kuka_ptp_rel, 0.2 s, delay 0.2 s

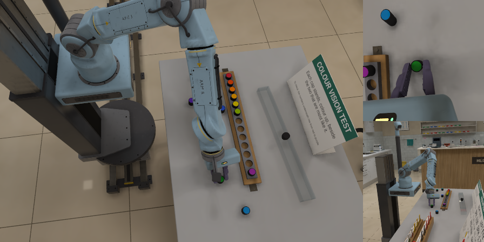R joints 19 55 -41 101 -104 -8 -25, 441 -497 26, 8 -61 -79, -99 -13 0, 25. Torso joints 524. Base. Camera 320 -659 837, 4 42 -91, 99 -13 -2

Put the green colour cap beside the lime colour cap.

GRIP(0.0)
